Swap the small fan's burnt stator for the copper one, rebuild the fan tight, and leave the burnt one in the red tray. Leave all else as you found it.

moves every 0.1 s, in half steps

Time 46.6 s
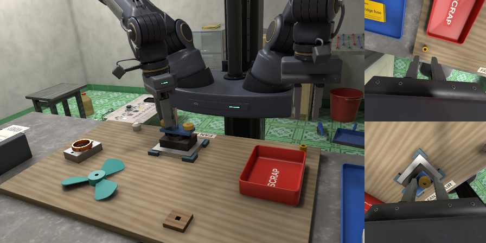C524 R484576421507600496463506593036e443484484 L563569397500600500404500529026e605465446

R499492503504550499500
R499486503507600495500
R501482502509624495500
R501484502509626495500
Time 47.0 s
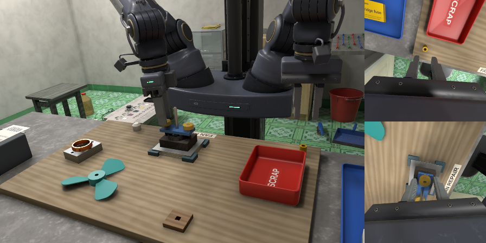C524 R484574421507600496527501596036e447480486 L563569397500600500404500529026e605465446

R499488503509624495500
R497494503509626495500
R494498506509626495500e524482502
R491498505509626497500
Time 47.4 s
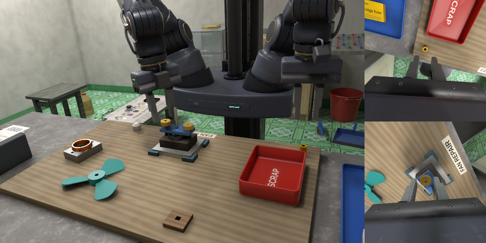C524 R483573422507600496592495540036e454474487 L563569397500600500404500529026e605465446

R492500507509628495500
R497500503509626495500
R501498502509626495500
R501498502509626495500
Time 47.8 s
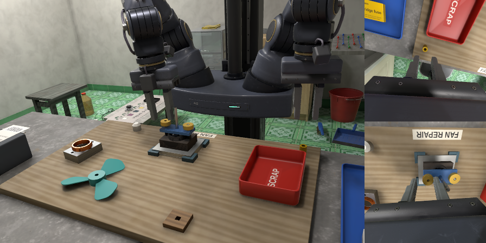C524 R482573422507600496588492453036e460470487 L563569397500600500404500529026e605465446

R501498502509626495500
R501500502509624495500
R504502499509626495500
R508508499509626495500
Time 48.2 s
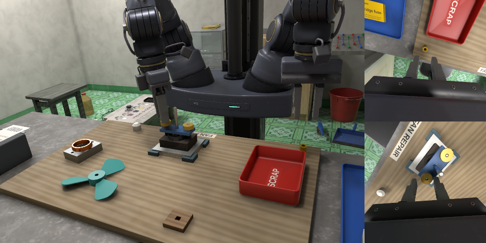C524 R483574422507600496519495402036e468468486 L563569397500600500404500529026e605465446

R508510499509626495500
R506512500509626495500e538500486
R503510501509628495500
R501506502509616495477
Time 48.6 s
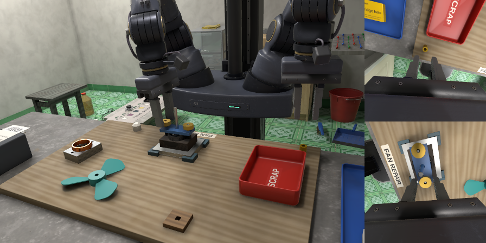C524 R484576421507600496436502423036e477467484 L563569397500600500404500529026e605465446

R499500503506576498500
R499500503502524499500
R499500503496456501500
R499502503492406503500
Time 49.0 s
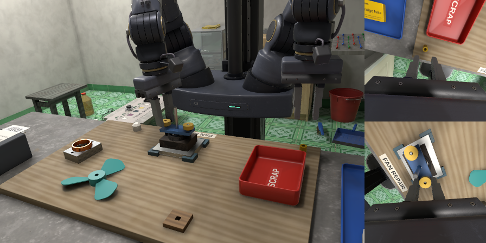C524 R484576421507600496435502424025e479467484 L563569397500600500404500529026e605465446

R499502503491380505500
R499500503491374505500
R499500503489370506500
R499500503489372504500
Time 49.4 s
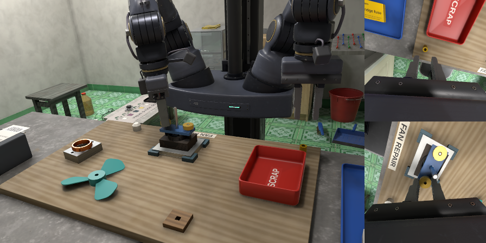C524 R484576421507600497516496401025e471469484 L563569397500600500404500529026e605465446

R499500503489374504500
R499500504489372504500e452516503
R499500504488374502500
R499500504488372502500
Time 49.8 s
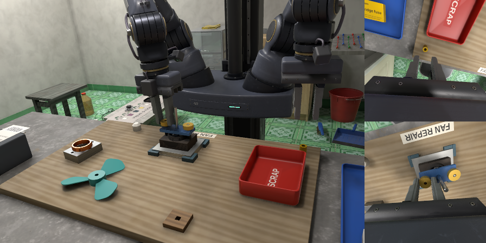C524 R484576421506600497587493452025e463471484 L563569397500600500404500529026e605465446

R499500504490376502500
R499500504491374503500
R499500504493376505500
R499500504491374505500
